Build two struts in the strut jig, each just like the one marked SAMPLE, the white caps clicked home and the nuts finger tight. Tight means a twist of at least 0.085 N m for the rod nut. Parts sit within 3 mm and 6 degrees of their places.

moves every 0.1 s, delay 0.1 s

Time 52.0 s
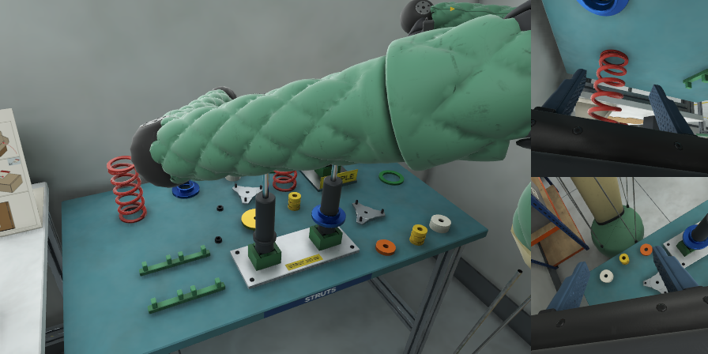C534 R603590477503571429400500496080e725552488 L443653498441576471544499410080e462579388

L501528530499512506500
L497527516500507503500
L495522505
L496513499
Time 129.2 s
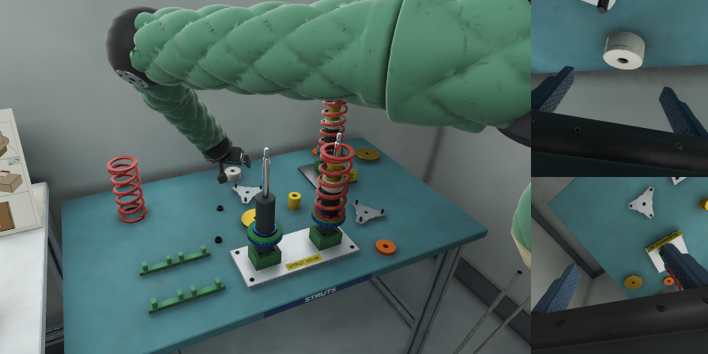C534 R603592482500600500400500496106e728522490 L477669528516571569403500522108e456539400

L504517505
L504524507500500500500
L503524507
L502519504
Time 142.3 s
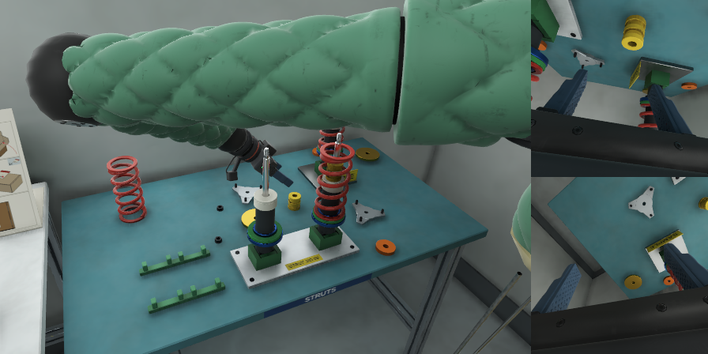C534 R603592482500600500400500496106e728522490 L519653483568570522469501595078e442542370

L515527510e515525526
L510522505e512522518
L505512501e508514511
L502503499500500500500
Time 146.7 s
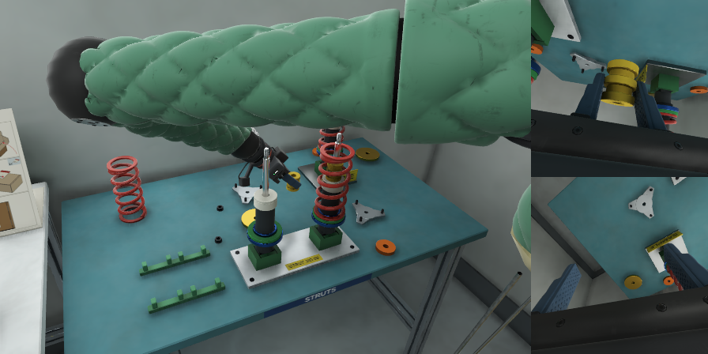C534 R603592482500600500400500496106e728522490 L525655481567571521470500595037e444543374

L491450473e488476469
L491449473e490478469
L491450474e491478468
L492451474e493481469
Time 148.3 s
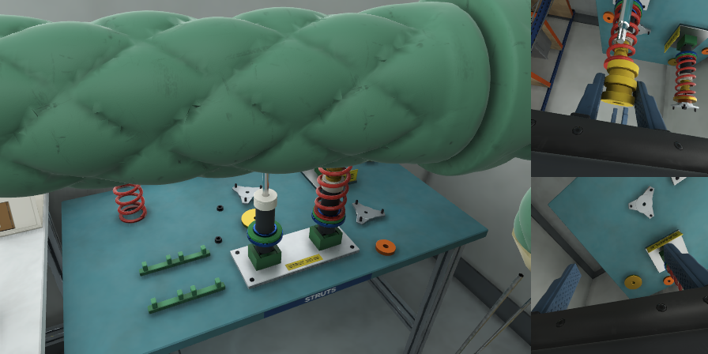C534 R603592482500600500400500496106e728522490 L506589432568571521470500595037e436524300

hold
L502501499500500500500
hold
L501498498
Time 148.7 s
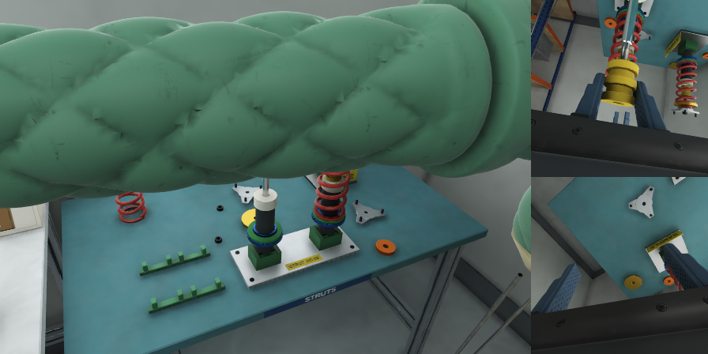C534 R603592483500600500400500496106e728522490 L505593430568571521470501595037e436525299

hold
L501500499
L502503499
L502504499
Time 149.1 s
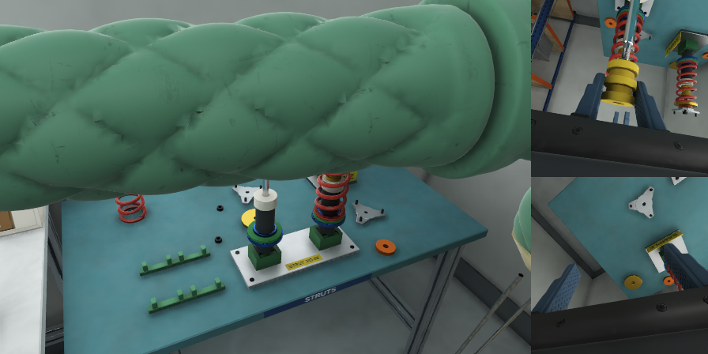C534 R603592482500600500400500495106e728522490 L505593430568570521470500595037e436525299

L501503499
L501503499
L501503499
L501504499
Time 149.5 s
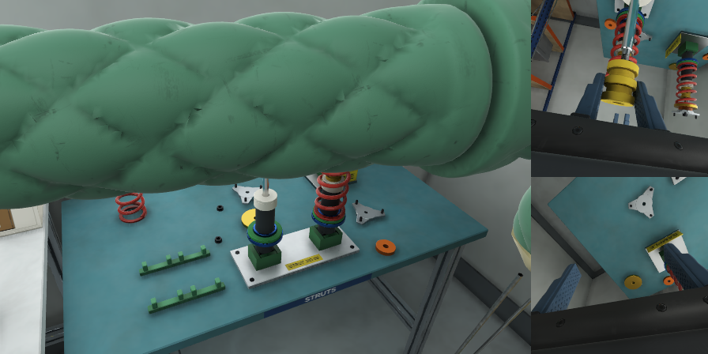C534 R603592482500600500400500496106e728522490 L505595430568570521470500595037e436525299

L501504499
L502504499
L502503499
L501503499
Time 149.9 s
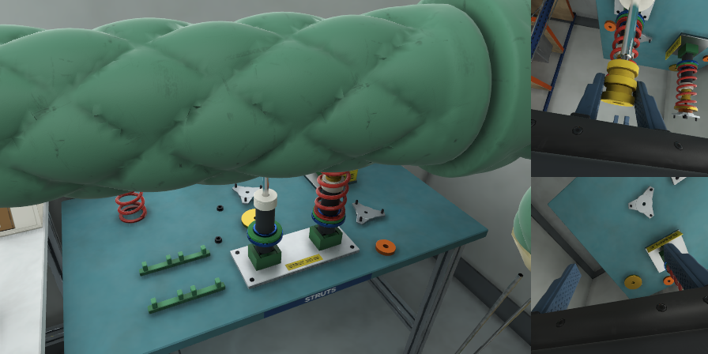C534 R603592482500600500400500496106e728522490 L505597430568570521470501595037e436525300

L501503499
L501503499
L501503499
L501504499
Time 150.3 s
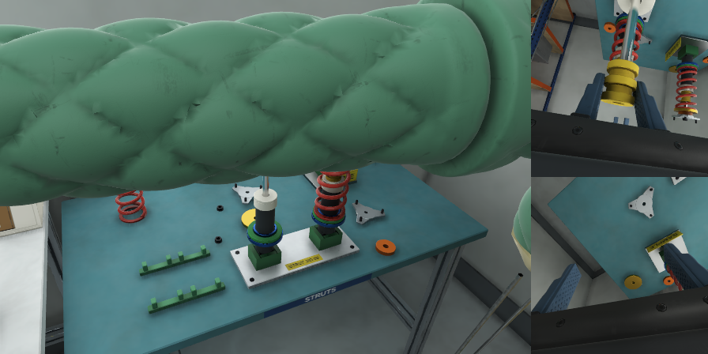C534 R603592482500600500400500496106e728522490 L505599430568570521470501595037e436525300

L502503499
L502501499
hold
hold
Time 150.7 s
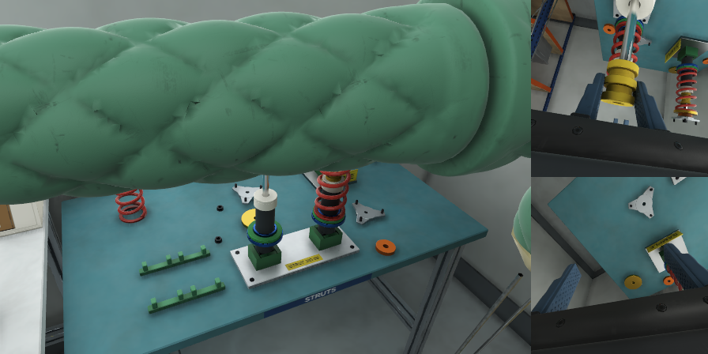C534 R603592482500600500400500496106e728522490 L505601430568570521470500595037e436526301

hold
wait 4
L502507499
L502517499
L502528499
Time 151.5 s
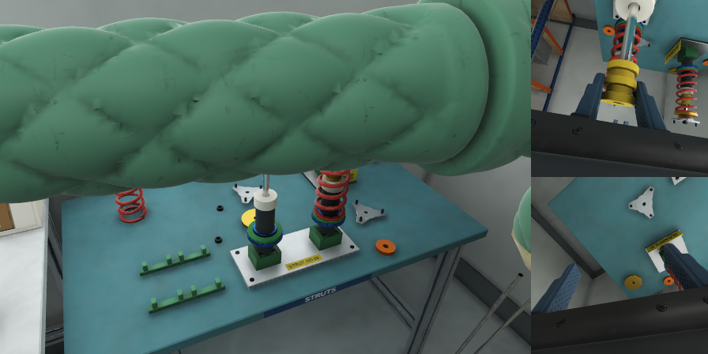C534 R603592482500600500400500496106e728522490 L505604430568570521470500595037e436526301

L502533499
L501536499e495500523
L501534499
L502524499
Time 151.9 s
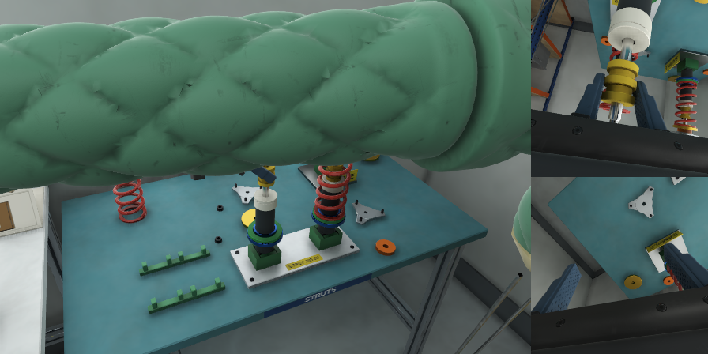C534 R603592482500600500400500496106e728522490 L505618430568570521470500595037e435526307

L502514498
L502507498
L501504499e500506509
L501502499e499504509
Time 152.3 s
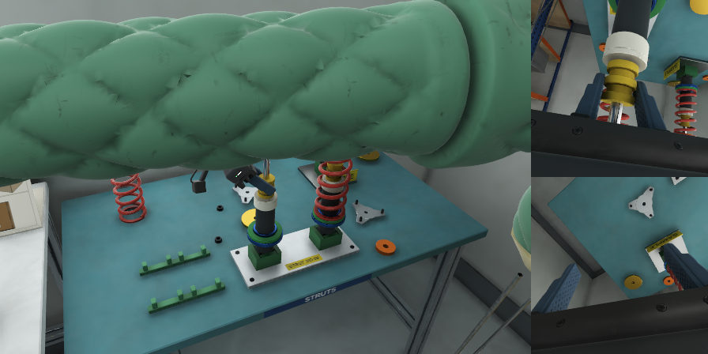C534 R603592482500600500400500496106e728522490 L505625430568571521470500595037e435527310

Le499501509
hold
hold
L501498499
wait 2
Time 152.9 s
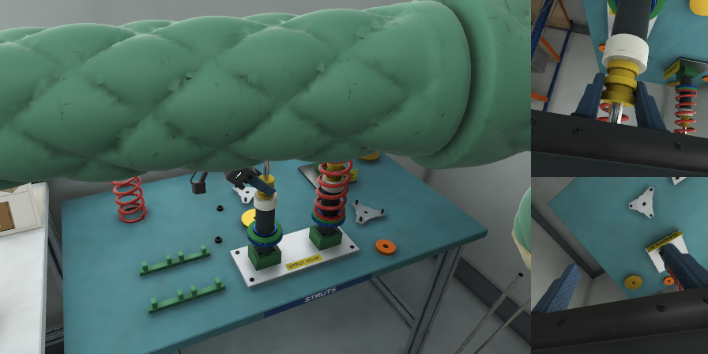C534 R603592482500600500400500496106e728522490 L505625430568570521470500595037e435528310

hold
L502498499500500500525
hold
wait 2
L501499500
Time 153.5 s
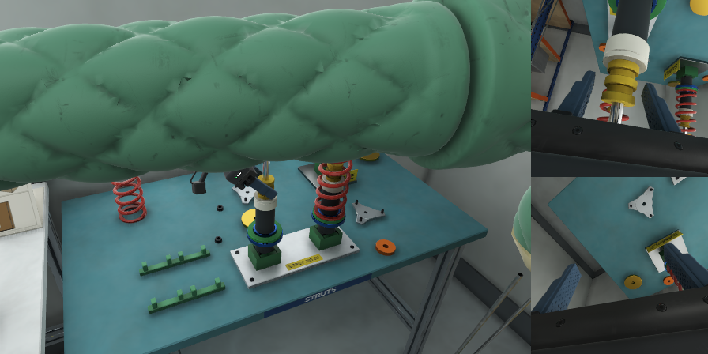C534 R603592482500600500400500496106e728522490 L505625430568570521470500595062e435528310

hold
hold
L501498499
hold
hold
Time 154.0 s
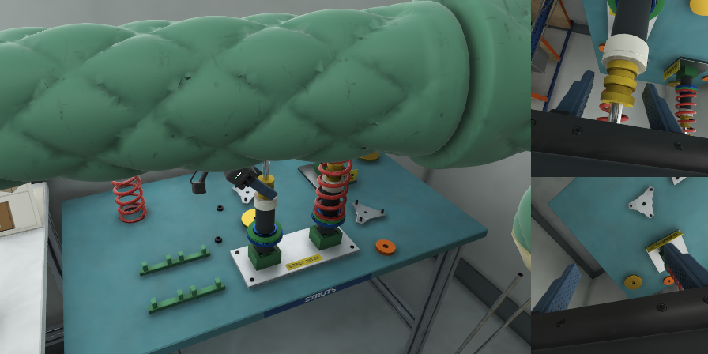C534 R603592482500600500400500496106e728522490 L505625430568570521470501595062e434528310

L491495495500500500540
L478491491500500500540
L463487489500501501538
L452484491500502502500
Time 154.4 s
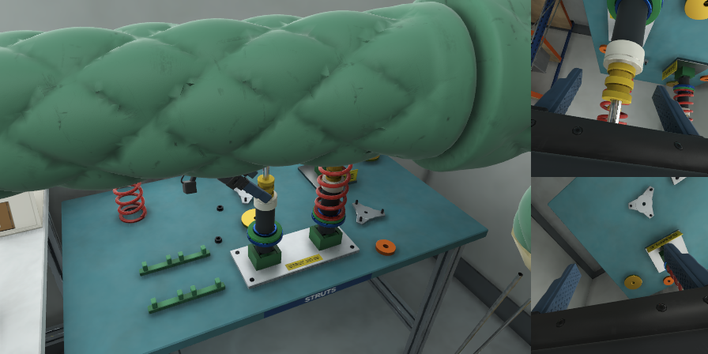C534 R603592482500600500400500496106e728522490 L498623428568570521470501595100e435528306

L449488503499506506500
L450494516497510510500
L451498527497513513500e492493548
L451500531497514514500e494492553
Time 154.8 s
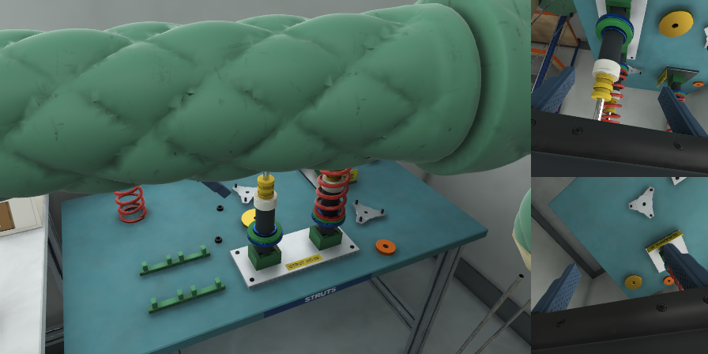C534 R603592482500600500400500496106e729522490 L477619431562577513480500598106e435527305

L452499531498514515500e495491553
L451499531499514515500
L451499531500514515500
L452500531501514515500
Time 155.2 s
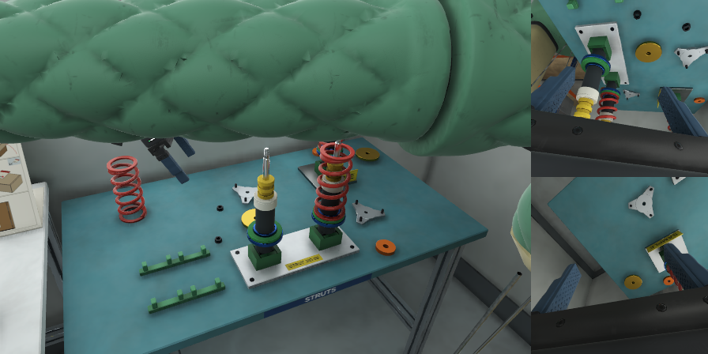C534 R603592483500600500400500495106e728522490 L456620444547588500500500600106e434524323

L452500532501514515500e503494553
L452499533502514515500e504494553
L452498534503514515500e506494549
L452499533503514515500
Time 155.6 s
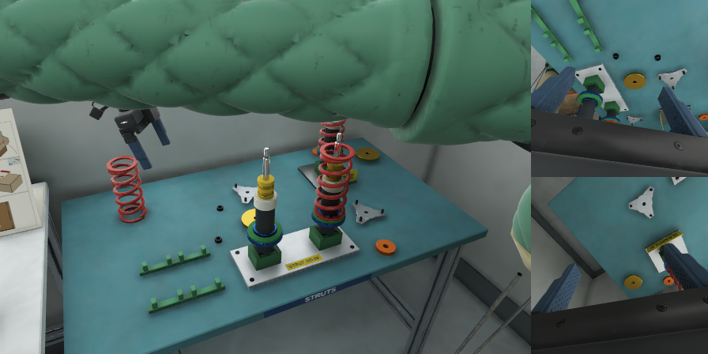C534 R603592482500600500400500495106e728522490 L435620458529596495520500598106e434521340

L450499534504514516500
L452498534505514515500
L456504530505513513500
L464512525505511511500e509509541
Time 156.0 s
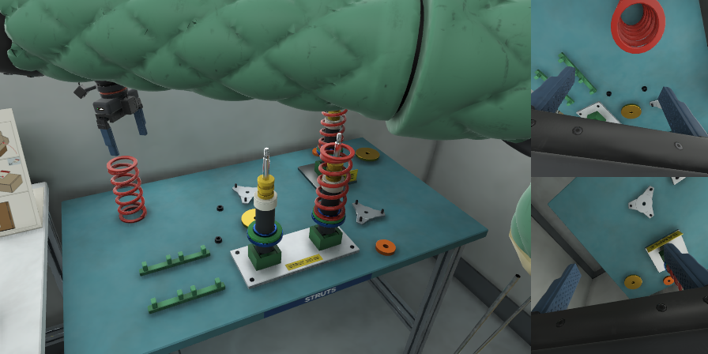C534 R603592482500600500400500496106e728522490 L415621472509600497539500592106e437520355

L478519517503507508500e509510534
L492520507e507511527
L499514501e506513518
L501503500501500501500e504507513
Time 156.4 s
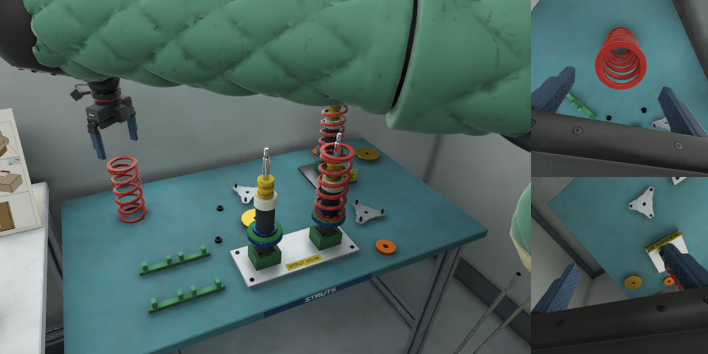C534 R603593482500600500400500496106e728522490 L406629477501600499546501589106e439523364

Le504504511
L502498499
hold
L502499500
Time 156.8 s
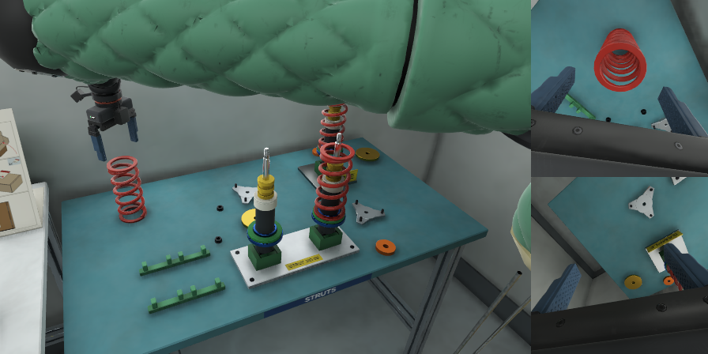C534 R603592482500600500400500496106e729522490 L406629478500600500546500589106e439523364

L501505500500497500500
L501512500500493500500
L501522500500492500500
L501526500500494500500
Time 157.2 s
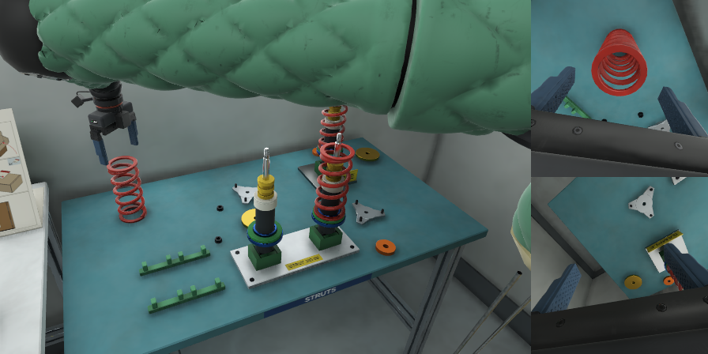C534 R603592482500600500400500496106e728522490 L406633478500600500541500591106e439525365

L502522499
L502511499
L501502499
hold
